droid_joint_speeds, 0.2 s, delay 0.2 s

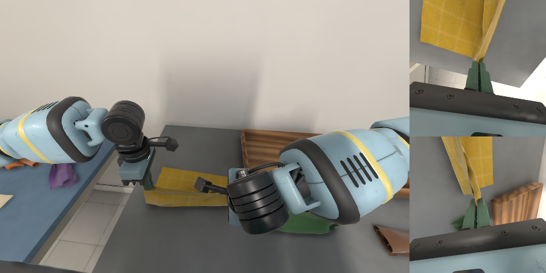R joints 121 20 -107 132 58 -84 22, 396 -40 112, 51 6 -86, 85 7 51, 2. L joints 105 50 -83 123 92 -95 -9, 388 198 120, -7 -1 -100, -99 -13 7, 2. Torso joints 451. Base. Head 7 41. Camera 171 10 513, 74 9 -66, 12 -99 0

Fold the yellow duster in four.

[-0.04, 0.05, -0.19, -0.17, -0.38, 0.25, -0.19, 0.97, -0.08, -0.13, -0.02, -0.44, -0.09, 0.06, -0.10, 0.97, 0.001, 0.000, 0.000, 0.00, 0.00, 0.00]
